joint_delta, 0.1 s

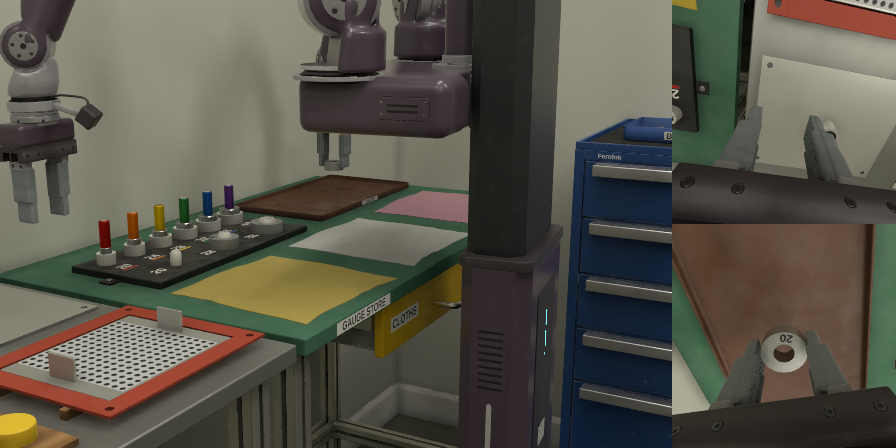R joints 43 44 41 67 0 27 -126, 378 -481 920, 1 -1 -100, -99 11 -1, 43. L joints 33 42 19 93 0 28 -39, 409 410 990, -1 -1 -100, 11 99 -1, 44. Torso joints 848. Base. Camera -465 1356 1262, 40 -88 -23, -91 -41 -1

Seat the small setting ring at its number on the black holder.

R463449538560503456534490 L500500500500501500499500 B500500500
